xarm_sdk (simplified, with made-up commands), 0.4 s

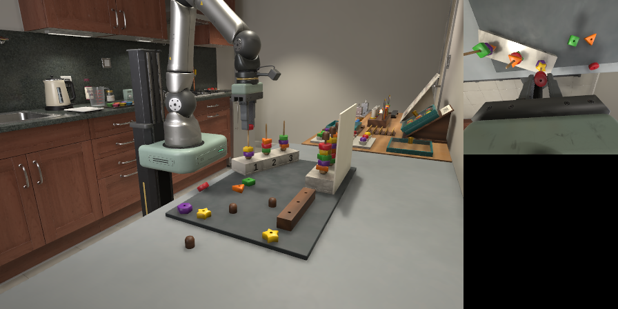R 381 -114 152, 1 0 -100, -3 -100 0, 26. Base. Camera 761 -892 314, -47 84 -28, 87 49 -2
arm.set_servo_cartesian([381.0, -114.1, 152.5, -179.8, -0.5, -1.8])
arm.set_gripper_position(204)
base.move(0.0, 0.0, 0.0)

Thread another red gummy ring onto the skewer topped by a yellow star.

arm.set_servo_cartesian([382.1, -116.6, 101.3, -180.2, 0.1, -1.4])
arm.set_gripper_position(193)
base.move(-0.1, 0.0, 0.0)
